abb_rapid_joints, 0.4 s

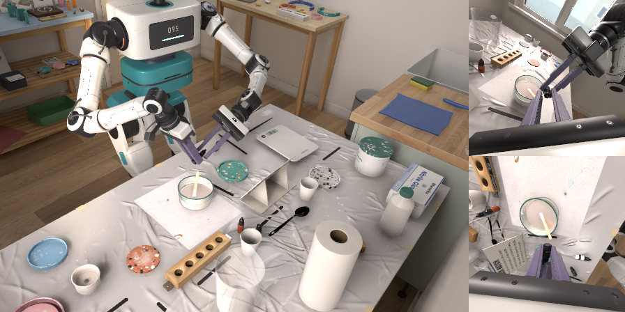R joints 37 36 -22 103 -115 96 125, 511 -191 125, 23 42 -88, -97 5 -23, 19. L joints 59 17 -71 78 -74 40 165, 511 -157 138, 5 -91 -42, -76 -31 57, 24. Torso joints 338. Base. Camera 1276 -854 903, -54 60 -60, 70 71 8
T_ROB_R: MoveAbsJ [36.7,36.2,-22.1,103.4,-114.8,95.9,124.8], vmax, fine, tool0;
T_ROB_R: g_MoveTo 18.9;
T_ROB_L: MoveAbsJ [58.6,16.9,-71.0,77.5,-73.8,40.1,164.7], vmax, fine, tool0;
T_ROB_L: g_MoveTo 24.1;
Set_torso [337.8];
Set_base [0.0,0.0,0.0];

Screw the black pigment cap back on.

T_ROB_R: g_MoveTo 9.9;
T_ROB_L: MoveAbsJ [58.5,17.0,-71.1,77.5,-73.4,40.0,166.5], vmax, fine, tool0;
T_ROB_L: g_MoveTo 0.1;
